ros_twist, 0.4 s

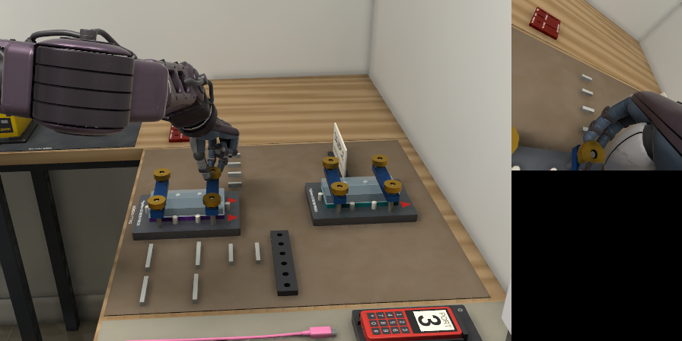R 482 -139 65, -1 0 -100, 78 62 0, 18, tips 10 24 104, 21 53 105, 5 57 105, -8 34 51, -18 34 46. Base. Camera 190 -968 537, 36 80 -48, 91 -42 -2

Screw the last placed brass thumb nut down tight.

twist: {linear: {x: 0.001, y: 0.000, z: 0.000}, angular: {x: 0.00, y: -0.01, z: -0.97}}
gripper: {position: 0.002}
thumb: {thumb_x: 0.004, thumb_y: 0.001, thumb_z: -0.001}
index: {index_x: 0.000, index_y: 0.000, index_z: 0.000}
middle: {middle_x: 0.000, middle_y: 0.000, middle_z: 0.000}
ring: {ring_x: 0.000, ring_y: 0.001, ring_z: -0.006}
little: {little_x: -0.001, little_y: 0.002, little_z: -0.005}
cmd_vel: {linear: {x: 0.000, y: 0.000}, angular: {z: 0.000}}
